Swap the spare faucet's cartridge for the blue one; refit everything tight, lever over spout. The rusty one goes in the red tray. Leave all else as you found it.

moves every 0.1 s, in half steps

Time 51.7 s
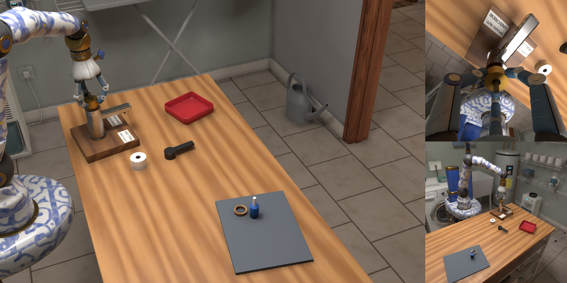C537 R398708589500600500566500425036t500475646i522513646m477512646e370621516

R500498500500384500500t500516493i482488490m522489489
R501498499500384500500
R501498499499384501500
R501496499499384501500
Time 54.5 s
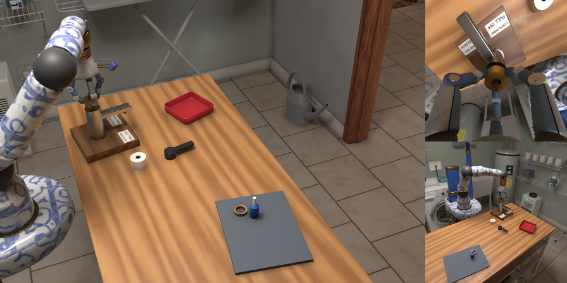C537 R398708589500600500447500415036t500474646i523513646m477513646e406636508

R500500500500500500500
Rt500506498i493496497m508496497
Rt500501500i499500500m501500500
R500498500t500499500i501501500m500501500
Rt500499500i501501500m499501500
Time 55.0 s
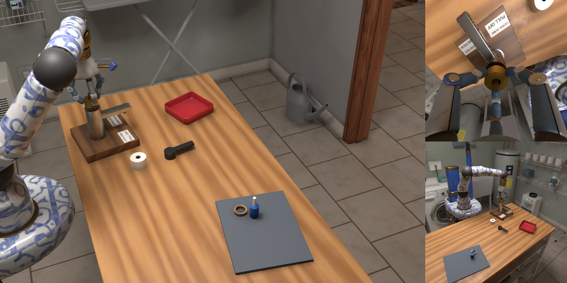C537 R398708589500600500447500415040t500473647i525514647m476514647e406636508

Rt500498500i502501500m499501500
Rt500498500i502501500m498501500
Rt500494500i504503500m495503500
hold
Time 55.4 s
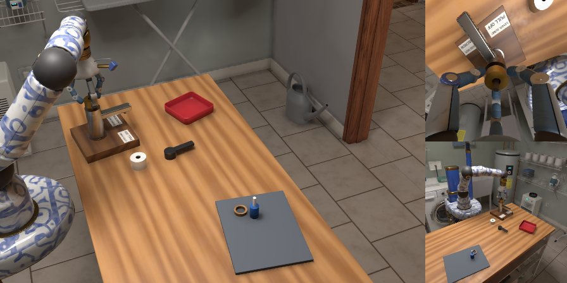C537 R398707589500600500447500415047t500469647i527516647m473516647e406636508

Rm497502500
hold
R500500500500524500500
R500500500500570500500
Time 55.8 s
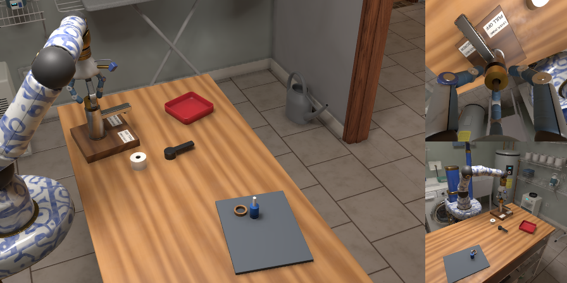C537 R398708589500600500437500422052t500466647i529517647m471517647e405636508

R499500499500604500500
R499500499501614499500
R500500500501616499500
R500500500501616499500
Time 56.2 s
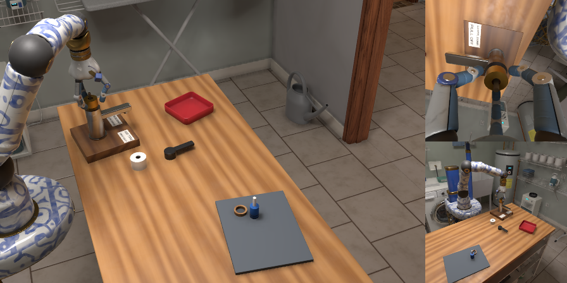C537 R398708589500600500400500493052t500466647i529517647m471517647e394628509

R500500500500616500500
R499500499500616500500
R500498500500616500500
R500498500501614499500e468488508
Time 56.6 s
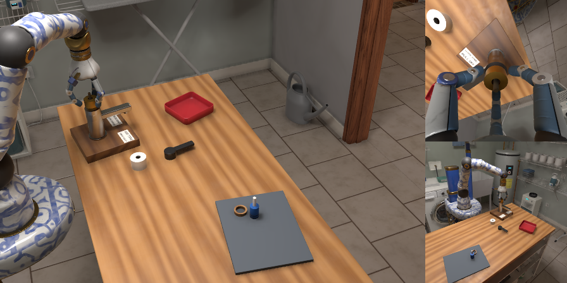C537 R398708589500600500428500569052t500466647i529517647m471517647e383624511

R500500500501614499500
R500500497500616500500
R499500499500616500500
R500500500500616500500
